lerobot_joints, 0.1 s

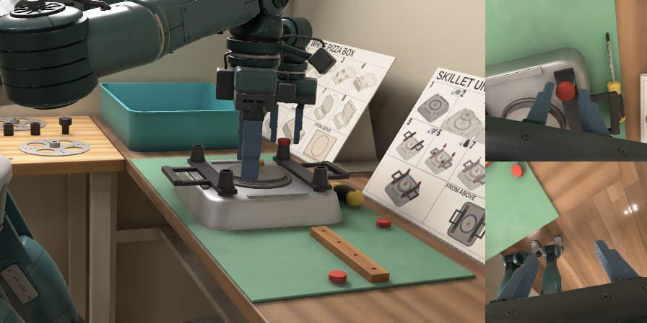R joints 77 66 -67 115 -90 102 -132, 399 -301 1006, -1 0 -100, 0 -100 0, 80. L joints 93 44 -103 87 -87 78 -59, 519 246 915, 0 0 -100, 98 -19 0, 35. Torso joints 400. Base. Camera 321 -1206 1241, 8 96 -25, 100 -6 6
{"right_j1.pos": 77.2, "right_j2.pos": 66.5, "right_j3.pos": -67.3, "right_j4.pos": 115.5, "right_j5.pos": -89.6, "right_j6.pos": 102.3, "right_j7.pos": -131.6, "right_grip.pos": 73, "left_j1.pos": 92.6, "left_j2.pos": 43.9, "left_j3.pos": -103.3, "left_j4.pos": 86.6, "left_j5.pos": -87.4, "left_j6.pos": 78.4, "left_j7.pos": -58.9, "left_grip.pos": 32, "t1.pos": 399.8, "forward.pos": 0.0, "left.pos": 0.0, "turn_left.pos": 0.0}

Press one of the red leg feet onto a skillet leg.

{"right_j1.pos": 77.2, "right_j2.pos": 66.5, "right_j3.pos": -67.3, "right_j4.pos": 115.5, "right_j5.pos": -89.7, "right_j6.pos": 102.3, "right_j7.pos": -131.6, "right_grip.pos": 73, "left_j1.pos": 92.6, "left_j2.pos": 44.0, "left_j3.pos": -103.3, "left_j4.pos": 86.8, "left_j5.pos": -87.4, "left_j6.pos": 78.4, "left_j7.pos": -58.9, "left_grip.pos": 33, "t1.pos": 399.8, "forward.pos": 0.0, "left.pos": 0.0, "turn_left.pos": 0.0}
